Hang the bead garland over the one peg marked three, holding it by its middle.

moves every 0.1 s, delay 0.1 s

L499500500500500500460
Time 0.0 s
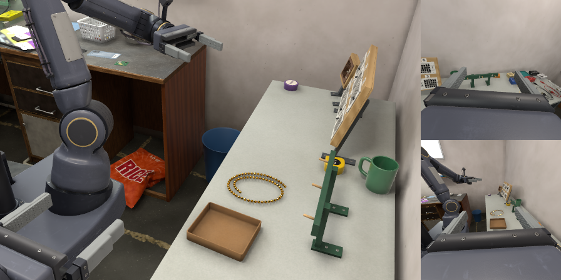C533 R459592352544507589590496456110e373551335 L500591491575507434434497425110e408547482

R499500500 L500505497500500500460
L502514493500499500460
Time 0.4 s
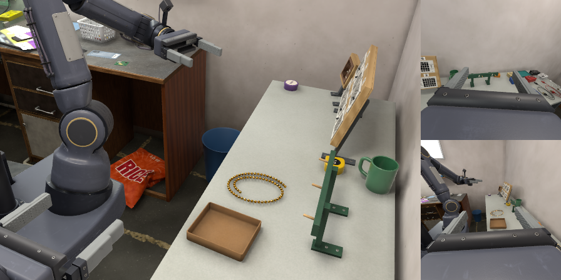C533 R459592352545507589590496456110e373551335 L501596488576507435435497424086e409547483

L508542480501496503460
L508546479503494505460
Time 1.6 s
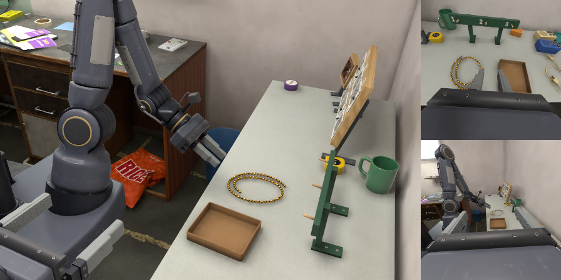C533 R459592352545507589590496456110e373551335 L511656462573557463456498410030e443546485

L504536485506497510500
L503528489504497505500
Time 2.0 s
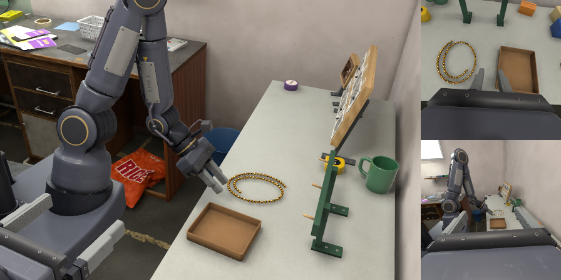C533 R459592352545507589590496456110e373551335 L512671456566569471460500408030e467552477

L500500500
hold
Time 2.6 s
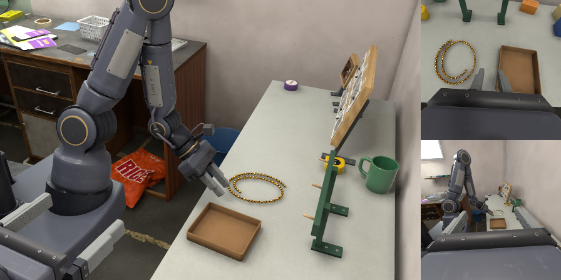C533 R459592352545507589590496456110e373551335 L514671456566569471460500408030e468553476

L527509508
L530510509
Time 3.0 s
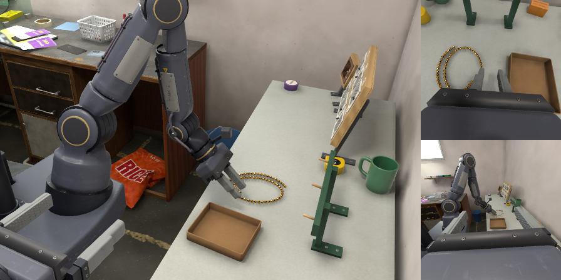C533 R459592352545507589590496456110e373551335 L528676459566569471460500408030e478558474

L523512506
L517512504
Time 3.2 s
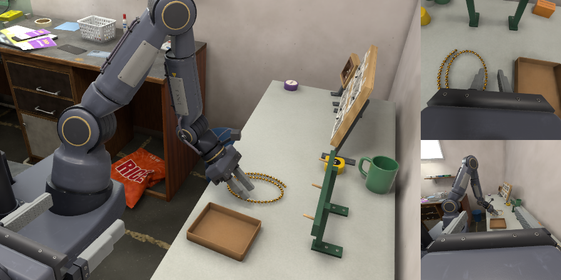C533 R459592352545507589590496456110e373551335 L532678460566569471460500408030e480560474

L512514502500500500500
L506513500
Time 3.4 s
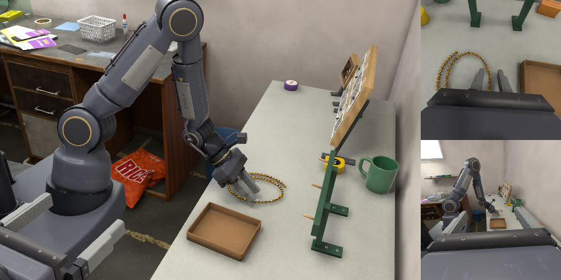C533 R459592352545507589590496456110e373551335 L536682461566569471460500408030e485564473

L503511499
L501506499
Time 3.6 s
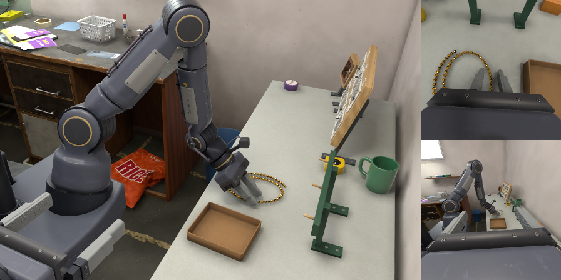C533 R459592352545507589590496456110e373551335 L537685461566569471460500408030e488567472

hold
hold
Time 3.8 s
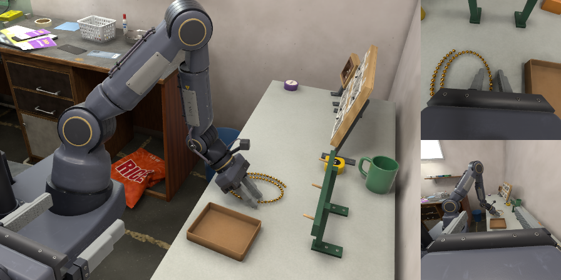C533 R459592352545507589590496456110e373551335 L537685461566569471460500408030e489567472

L499500500500500501470
hold
L499500500500500500500
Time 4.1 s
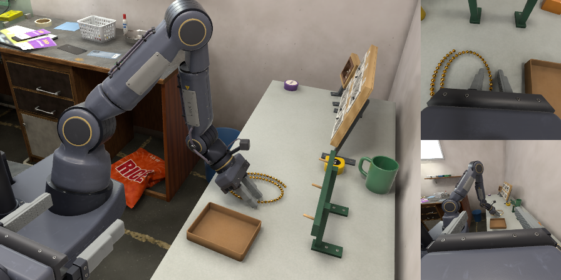C533 R459592352545507589590496456110e373551335 L537685461566570472460500408030e489567472

hold
hold
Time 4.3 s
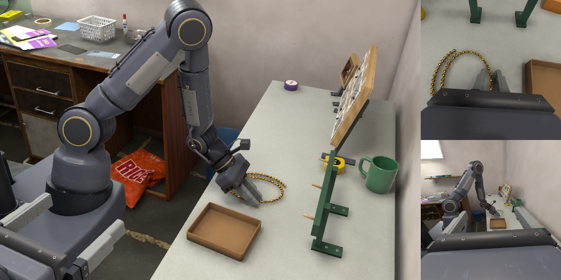C533 R459592352544507589590496456110e373551335 L537685461566569472461500408008e489567472

hold
hold
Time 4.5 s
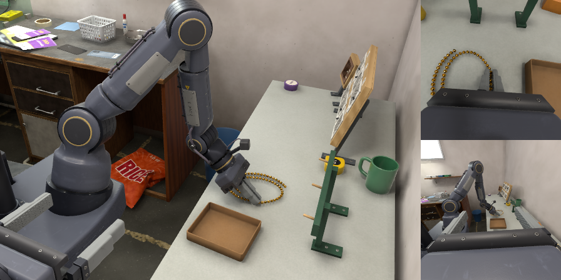C533 R459592352544507589590496456110e373551335 L537685461566569472461500408006e489567472

L499493499
L500483499499500499500
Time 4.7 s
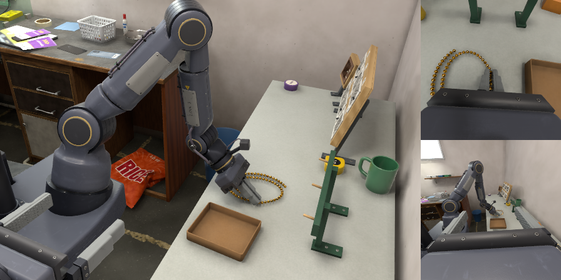C533 R459592352545507589590496456110e373551335 L537685461566570472461500408006e488566472

L501469498500502497500
L501458497500506496500
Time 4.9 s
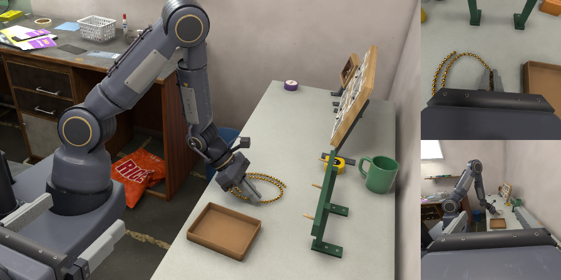C533 R459592352544507589590496456110e373551335 L537681460567569471460500408006e482562473

L500451496501510494500
L500447495502513492500
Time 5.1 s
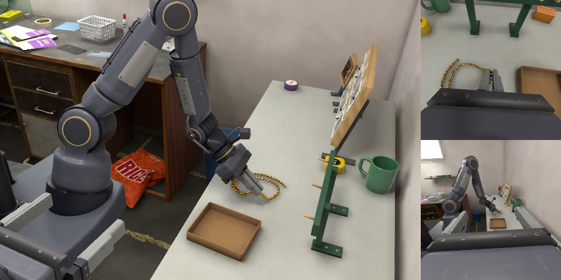C533 R459592352544507589590496456110e373551335 L537671460567567468455502411006e473555477

L500446494502516492500
L500448495503517492500
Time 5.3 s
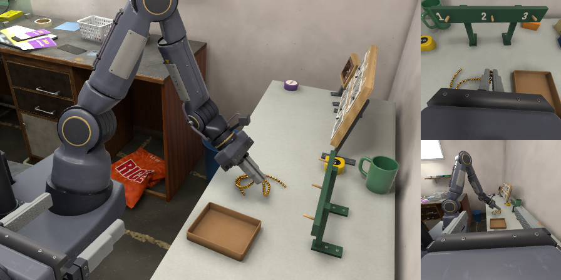C533 R459592352544507589590496456110e373551335 L537659458568563462446506416006e462551481

L500453495503517492500
L500455494503518493500
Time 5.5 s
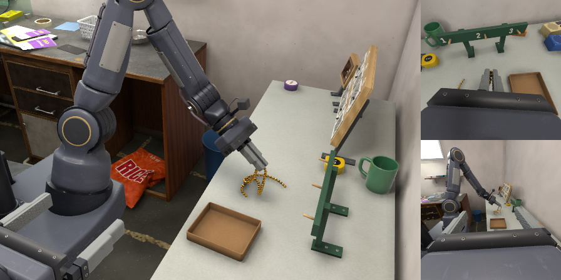C533 R459592352544507589590496456110e373551335 L538651457567561456439510421006e457549482

L499456495503518493500
L498459495503517493500
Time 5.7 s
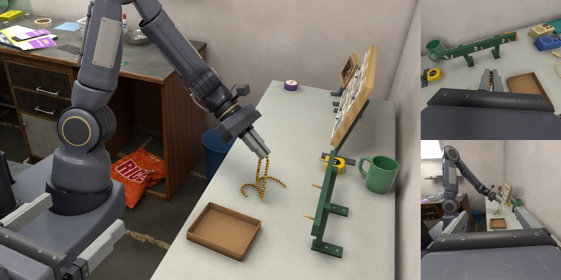C533 R459592352544507589590496456110e374551335 L538639456563558447428517433006e447547485

L498460495503517493500
L498460496503518494500
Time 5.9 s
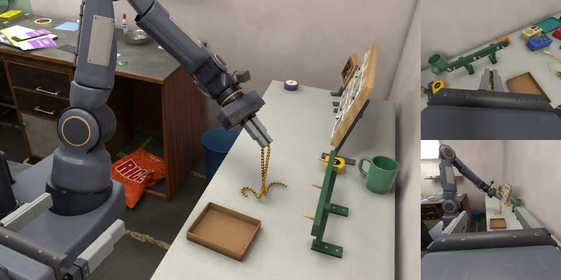C533 R459592352544507589590496456110e374551335 L538630455559556441421522442006e443546485

L498461496504518494500
L498464494504518494500
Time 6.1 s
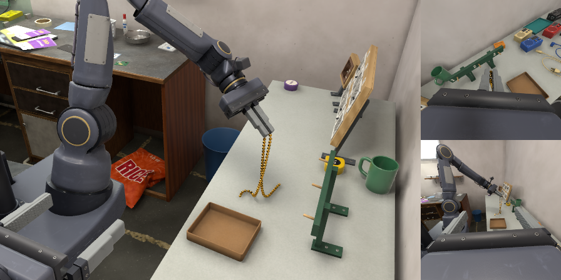C533 R459592352544507589590496456110e374551335 L538624454555555436417526451006e442546486

L498468493504518494500
L499471492504517494500
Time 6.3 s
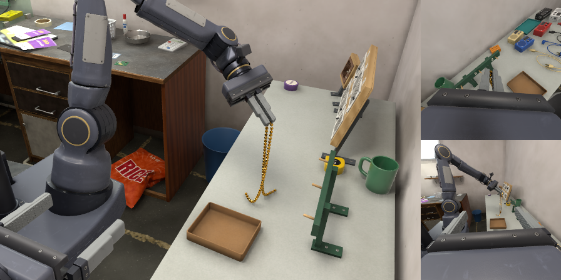C533 R459592352544507589590496456110e374551335 L537616453548555431412531463006e441546486

L500472491504517493500
L500473489504518494500
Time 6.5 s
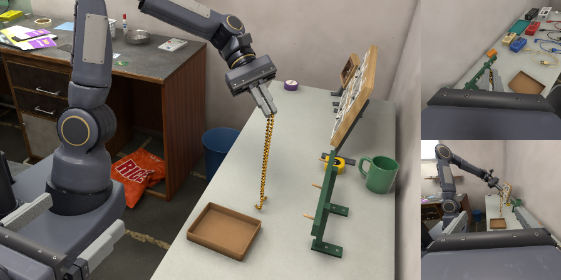C533 R459592352545507589590496456110e373551335 L537608451540555427410537479006e442546486

L502471480504518494500
L507469468505517494500
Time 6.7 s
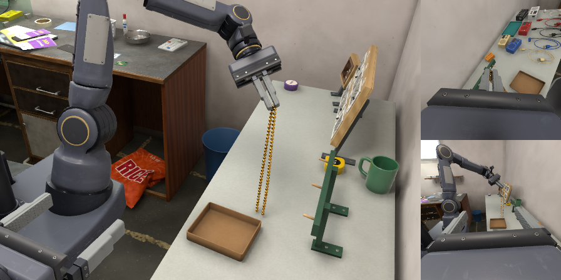C533 R459592352545507589590496456110e373551335 L537604449534555424409541489006e444547485

L511476458505515494500
L513490452505513495500
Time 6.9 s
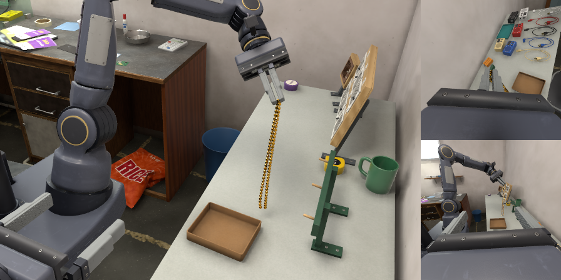C533 R459592352545507589590496456110e373551335 L540596440525558422411546506006e449547483

L513507452504509496500
L514523456503504497500
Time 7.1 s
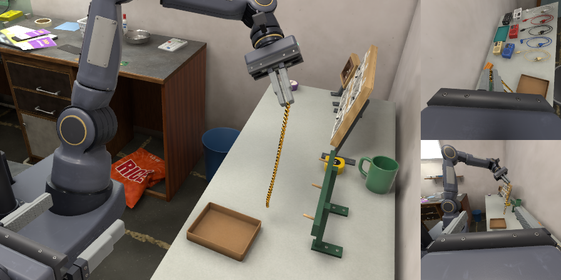C533 R459592352545507589590496456110e373551335 L542595432521559422413548513006e452548482

L511537470503499498500
L506548485503498499500
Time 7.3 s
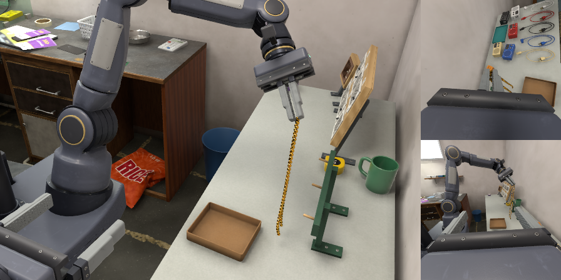C533 R459592352545507589590496456110e373551335 L545600422519561423415549518006e458549479

L503553496502498499500
L503555500503498499500
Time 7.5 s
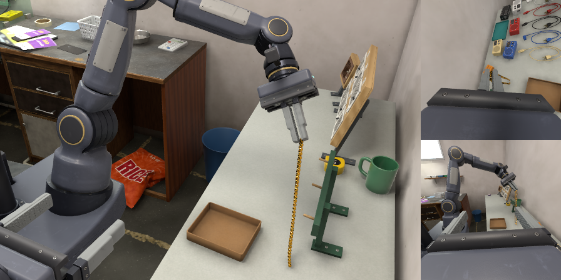C533 R459592352545507589590496456110e373551335 L547613418520563425415550518006e463550477

L502556501503498499500
L501553501503498500500
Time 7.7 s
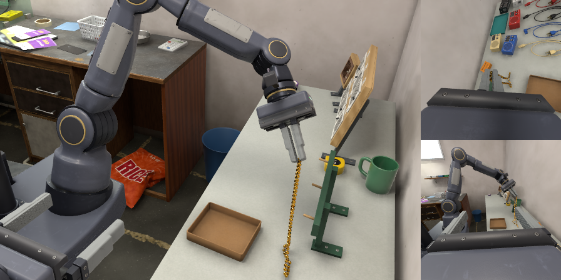C533 R459592352545507589590496456110e373551335 L547622418522564426415550518006e465551476

L501548501
L501539500
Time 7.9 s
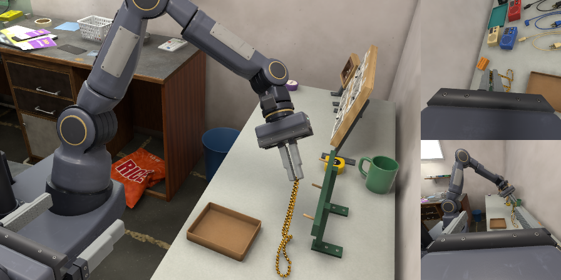C533 R459592352545507589590496456110e373551335 L548634418523565428415549518006e470553475

L500532500
L500523500
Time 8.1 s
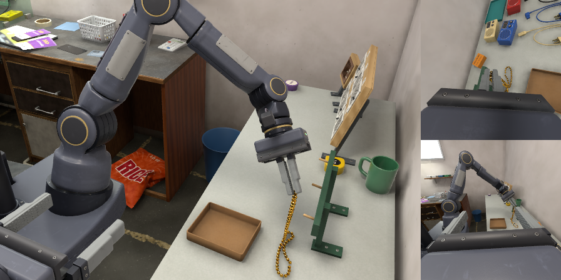C533 R459592352545507589590496456110e373551335 L548643418523566428415549518006e474556474

L500513501
L500505501
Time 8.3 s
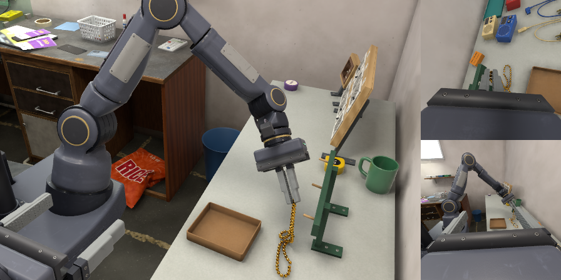C533 R459592352545507589590496456110e373551335 L549649418523566428415549518006e478558473

L499500500
hold
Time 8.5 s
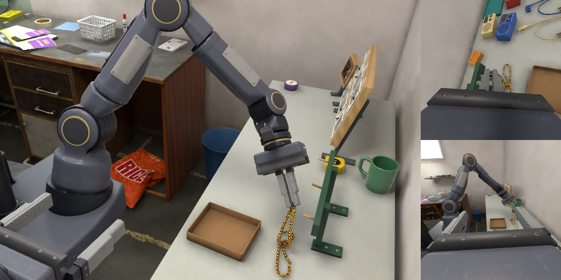C533 R459592352545507589590496456110e373551335 L549649418523566428415549518006e478558473

hold
hold
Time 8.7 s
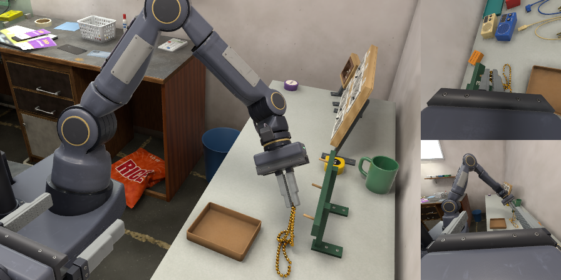C533 R459592352544507589590496456110e373551335 L549650418523566428415549518006e478558473

hold
L498498501
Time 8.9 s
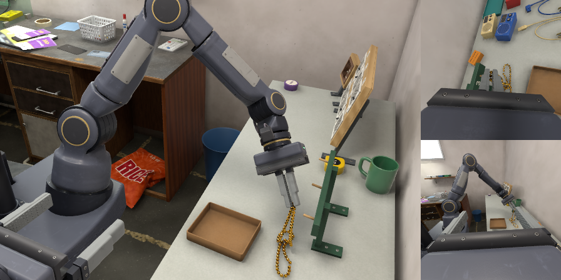C533 R459592352545507589590496456110e373551335 L549649418523566428415549518006e478558473

hold
hold
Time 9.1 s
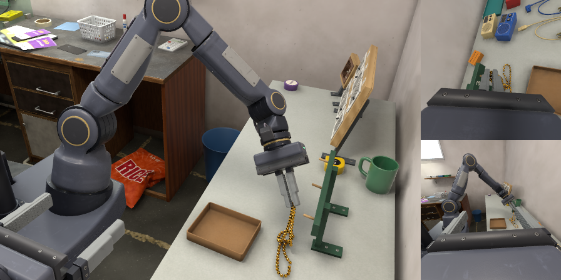C533 R459592352544507589590496456110e373551335 L548649418523566428415549518006e478558474

hold
hold
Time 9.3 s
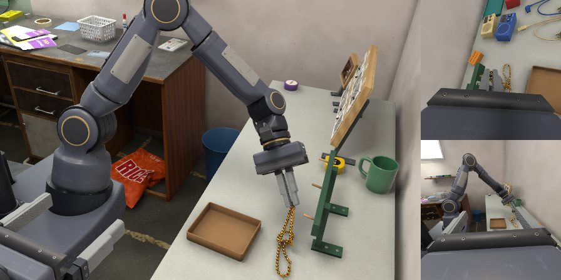C533 R459592352544507589590496456110e373551335 L548649418523566428415549518006e478558474

hold
L506500498500499499500
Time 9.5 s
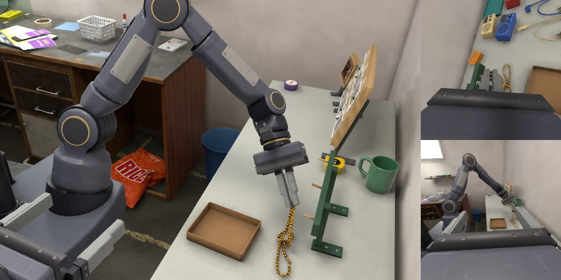C533 R459592352544507589590496456110e373551335 L548649418523566428415549518006e478558474

L513500497
L516501495500500499500
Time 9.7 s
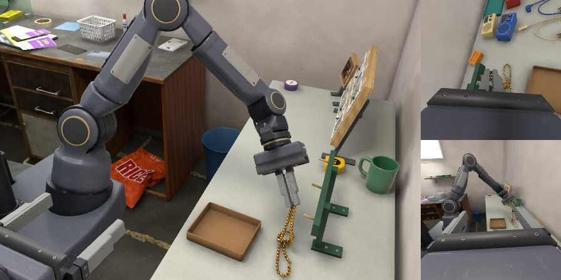C533 R459592352545507589590496456110e373551335 L550649417524566428415550517006e480559473

L514501495
L510502496
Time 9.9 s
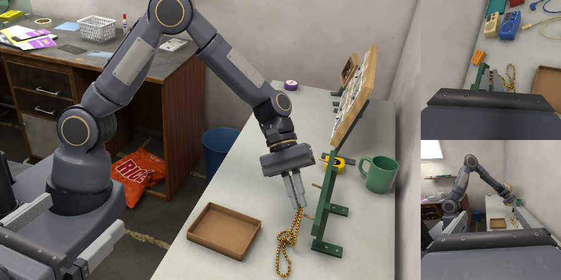C533 R459592352545507589590496456110e373551335 L553650416524566428415550518006e481560472

L507502498
L503502499
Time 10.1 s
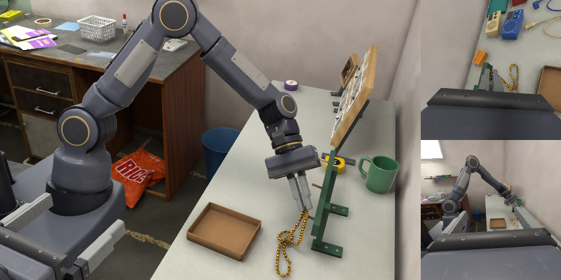C533 R459592352545507589590496456110e373551335 L556650415524566428415550518006e483562471

L501500500
hold
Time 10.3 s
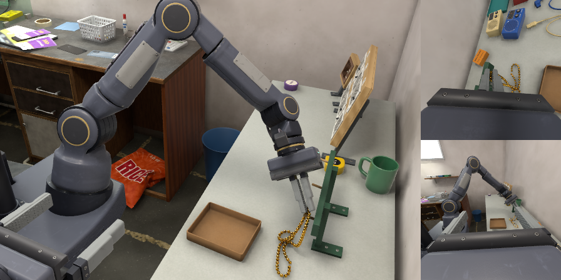C533 R459592352545507589590496456110e373551335 L557651415524566428415550518006e484562471

hold
hold
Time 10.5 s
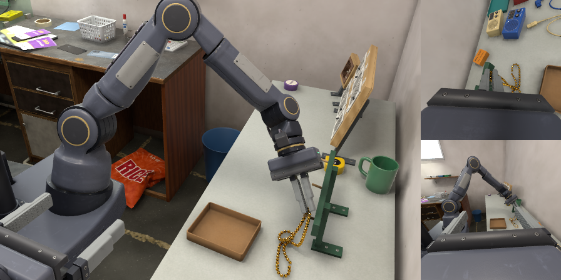C533 R459592352545507589590496456110e373551335 L557651415524566428415550518006e484562471

hold
L499499500500500500530
